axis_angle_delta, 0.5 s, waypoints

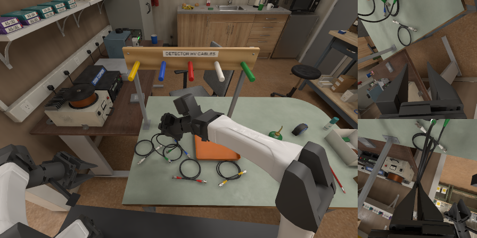R 420 88 1008, 28 74 -62, -96 15 -26, 4. L 244 338 989, 60 -25 -76, -70 30 -65, 37. Head 5 46. Camera 34 7 1508, 69 6 -72, 9 -100 0

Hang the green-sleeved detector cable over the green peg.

right position: 2.7 -15.0 12.6; rotation: 0.37 -0.82 -0.43 19.0; gripper: 0.0
left position: 2.5 -2.3 -1.5; rotation: 0.76 -0.17 -0.63 33.4; gripper: 3.5
